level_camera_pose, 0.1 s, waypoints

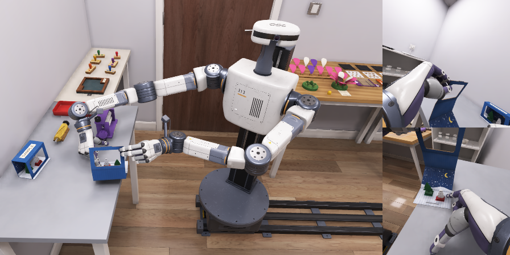R -320 850 859, 49 87 6, -3 8 -100, 92, tips 17 -31 114, 25 110 122, 5 40 64, -10 37 58, -21 37 54. L -196 693 737, -97 20 -16, -2 58 81, 0, tips 17 -41 124, 23 -55 126, 6 -50 124, -10 -44 56, -22 -42 51. Base. Camera 860, 4 61 79, 100 -7 0
R420712465549587506497508400092t500500500i500500500m500500500r500500500l500500500 L451673434403520484498558581000t500500500i500500500m500500500r500500500l500500500 B500500500

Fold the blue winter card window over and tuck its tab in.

R420714465549587509497512401088i496495502m500499500r500499501 L450674440404519479501576565000t500477490i497514494m499506497
